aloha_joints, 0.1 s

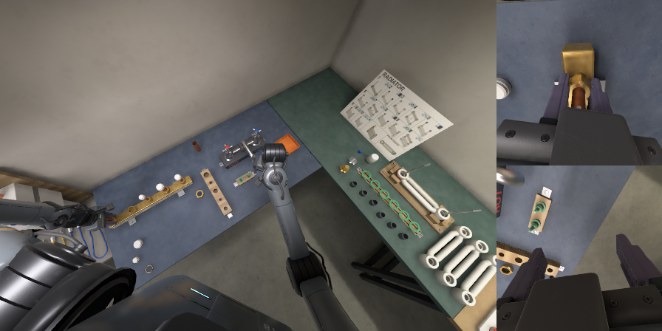R joints 19 -9 -37 84 17 -106 22, 463 33 232, 0 0 -100, 0 -100 0, 94. L joints -18 89 -75 83 4 6 -139, 18 653 77, 0 0 -100, 75 66 0, 28. Torso joints 638. Base. Head 22 69. Camera 212 21 945, 34 14 -93, 37 -93 0
[-0.322, 1.545, -1.312, 1.443, 0.067, 0.100, -2.424, 0.30, 0.337, -0.165, -0.653, 1.466, 0.296, -1.843, 0.381, 1.00, 0.638, 0.000, 0.000, 0.000, 0.382, 1.199]

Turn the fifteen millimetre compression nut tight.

[-0.323, 1.545, -1.313, 1.444, 0.070, 0.099, -2.422, 0.41, 0.337, -0.165, -0.653, 1.466, 0.296, -1.843, 0.381, 1.00, 0.638, 0.000, 0.000, 0.000, 0.384, 1.199]
